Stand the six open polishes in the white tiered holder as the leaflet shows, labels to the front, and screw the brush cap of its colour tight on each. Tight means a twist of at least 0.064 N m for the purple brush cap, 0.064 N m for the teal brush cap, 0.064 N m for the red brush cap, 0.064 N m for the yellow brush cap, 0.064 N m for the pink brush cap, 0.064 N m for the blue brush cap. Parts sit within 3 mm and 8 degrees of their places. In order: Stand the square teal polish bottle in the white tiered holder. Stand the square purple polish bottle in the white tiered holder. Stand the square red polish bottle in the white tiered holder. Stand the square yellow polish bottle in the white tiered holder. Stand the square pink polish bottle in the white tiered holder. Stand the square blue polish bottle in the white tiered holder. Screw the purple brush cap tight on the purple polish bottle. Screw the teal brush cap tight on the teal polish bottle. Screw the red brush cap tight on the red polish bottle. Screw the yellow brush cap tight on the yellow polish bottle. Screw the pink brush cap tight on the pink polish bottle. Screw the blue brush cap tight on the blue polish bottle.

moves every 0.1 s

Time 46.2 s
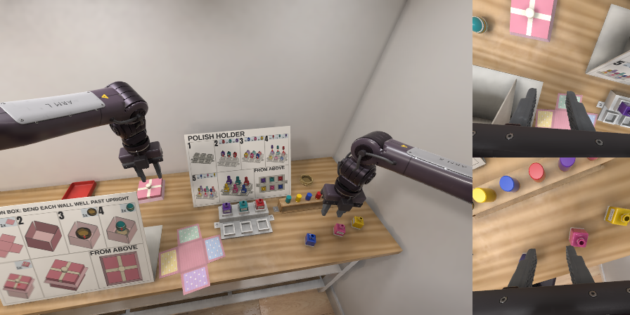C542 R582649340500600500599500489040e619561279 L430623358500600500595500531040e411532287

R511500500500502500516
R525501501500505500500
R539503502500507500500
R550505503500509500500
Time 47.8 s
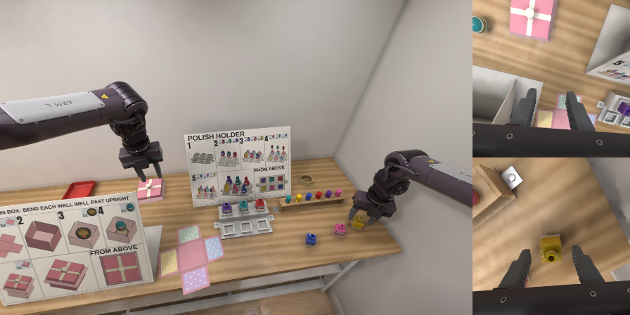C543 R615666343500600500593500464056e620564276 L429623358500600500595500531040e411532287

R499511498
R500502498
hold
R499499499501500500460
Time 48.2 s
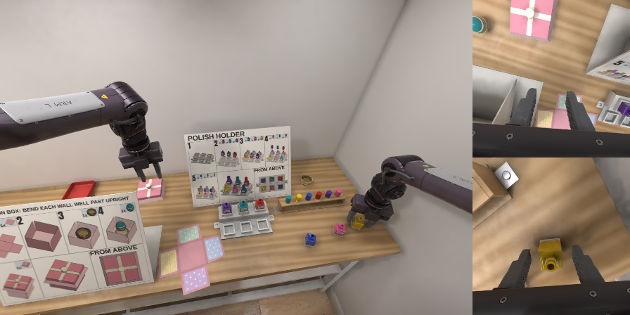C543 R615669343500600500593500464056e620566276 L429623358500600500595500531040e410532287

R499499499501500500460
R499498498500500500460
R499498499
hold
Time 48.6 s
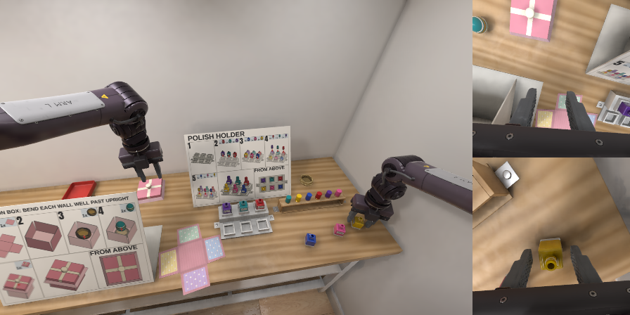C543 R615669343500600500593500464045e620566276 L429623358500600500595500531040e410532287

R499499499500500500460
R499499498500500500469
hold
hold
R500499499
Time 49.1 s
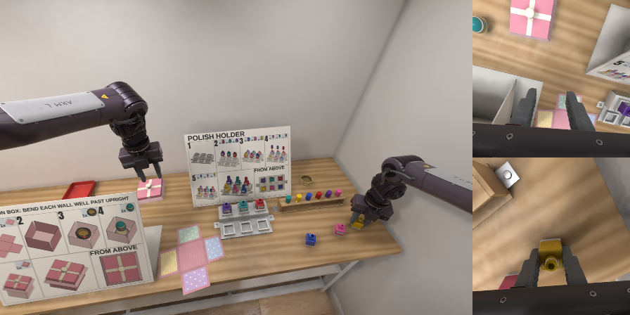C543 R615669343500600500593500464029e620566276 L429623358500600500595500531040e411532287

hold
hold
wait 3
R499488499500498500500
R496475499500495500500e502490499
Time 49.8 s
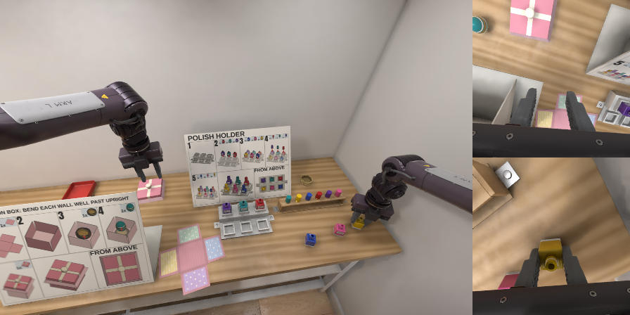C543 R615667343500600500594500465029e620565276 L429623358500600500595500531040e410532287

R485464498500485500500e503486498
R472459497500475500500
R458466496500471500500
R447478496500471500500
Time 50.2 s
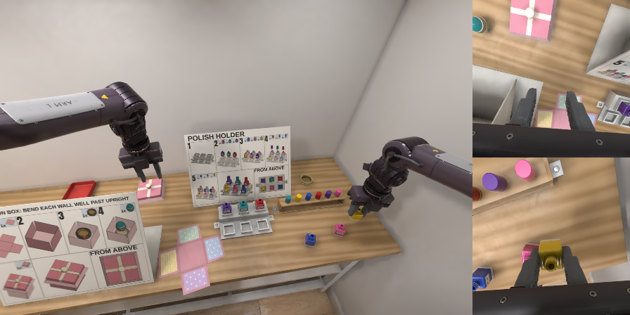C542 R607654342500600501600500492029e622560274 L429624358500600500595500531040e410532287

R442489496500473500500
R441495496500475500500
R441497496500476500500
R440498496500476500500e479499531
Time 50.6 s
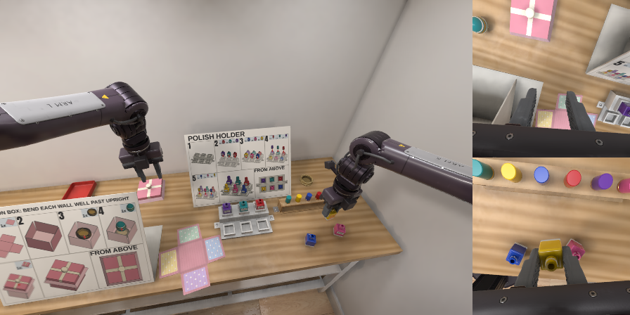C543 R578649341500600500593500537029e618561281 L430624358500600500595500531040e411532287

R440499495500477500500e475491534
R440498496500477500500e471490535
R440499495500477500500e467490534
R441499495500477500500e463494533
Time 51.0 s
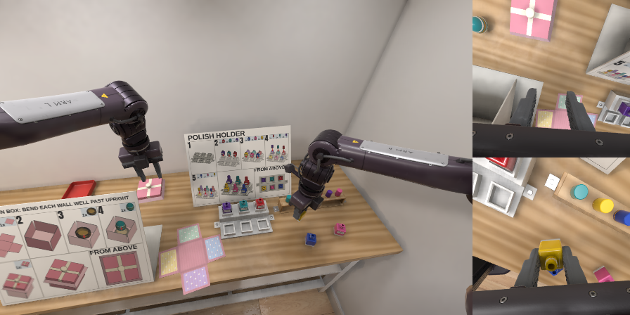C543 R555649339500600500577500564029e606556295 L430623358500600500595500531040e411531287

R441499496500476501500e460491532
R442500495500476501500e457492530
R441498496500477500500e453496527
R442499496500477500500e451500523
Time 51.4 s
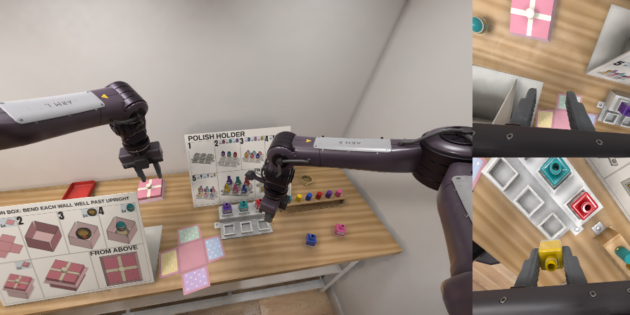C543 R529649338500600500549500587029e588554308 L430623358500600500595500531040e411532287

R444503495500476500500e450497520
R446506496500476501500e448493515
R451514497501475501500e449500510
R459520497501475500500
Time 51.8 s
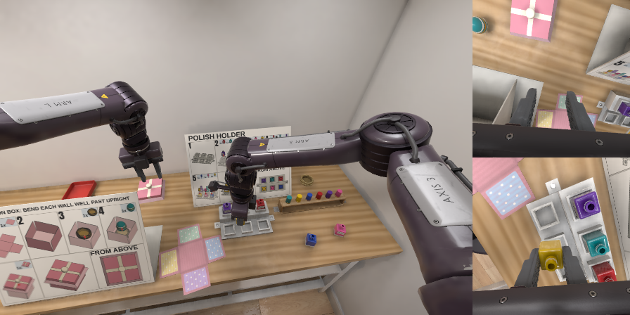C543 R502653336500600500508500600029e566552314 L430623358500600500595500531040e411532287

R473522497500480500500
R487521498500486501500
R497513499501493501500
hold
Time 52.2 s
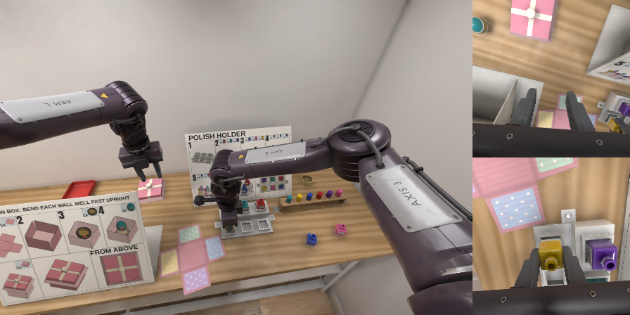C543 R494661336500600500485500599029e556556315 L430623357500600500595500531040e411532287

hold
R501499499500500500500
hold
R501500499
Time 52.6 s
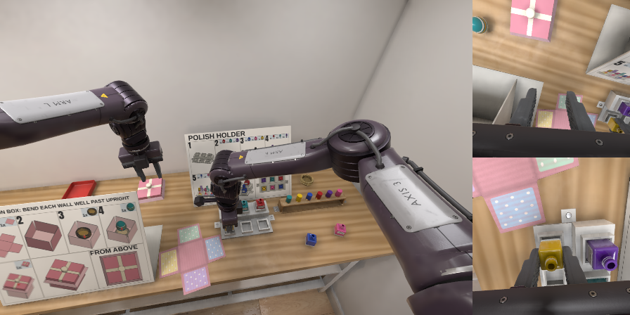C543 R494661336500600500485500599029e556556315 L430623358500600500595500531040e411532287

R501504499
R501509499
R501512499
R501512499500500500515
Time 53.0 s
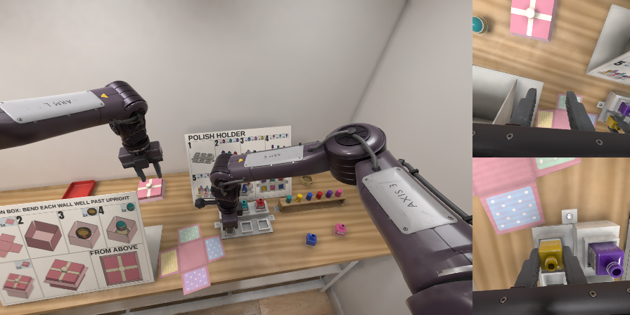C543 R494664336500600500485500599029e555559315 L430623358500600500595500531040e411532287

R500507499500500500511
hold
hold
hold
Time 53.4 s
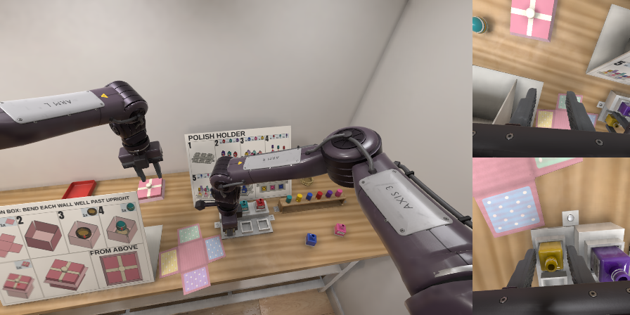C543 R494667336500600500485500599040e555560315 L430623358500600500595500531040e411532287

hold
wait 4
R503499499
hold
hold
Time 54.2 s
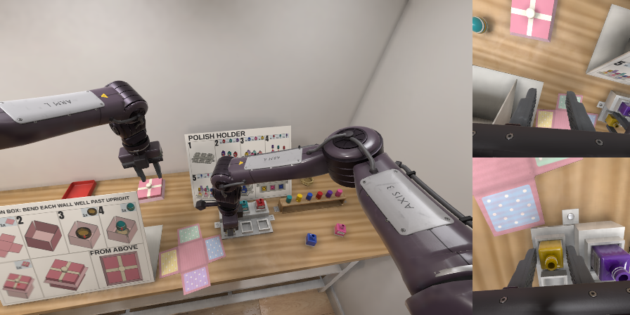C543 R495667336500600500485500599040e555560315 L430623358500600500595500531040e411532287

hold
R501489499
R503477499500500501516
R515471499500502501500e518482501
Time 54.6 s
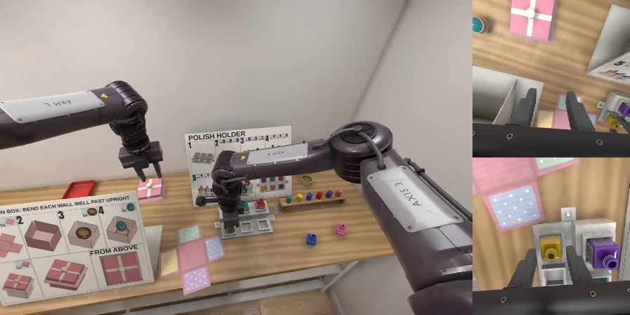C543 R496661336499600500486500599040e558557315 L430623358500600500595500531040e411532287

R532473499500505500500e529481498 Le504502503
R547481499500507500500
R556492498499507500500
R560497499500507500500
